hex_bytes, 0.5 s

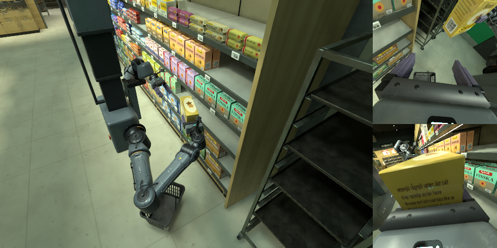R 12 718 904, -20 0 98, 98 0 20, 74. L -153 731 1185, 59 60 -54, -51 -25 -83, 94. Base. Camera 2005, -1 65 76, 100 1 0

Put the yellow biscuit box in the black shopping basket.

5B88017FE80080080047D64676C95E800800800000800800800
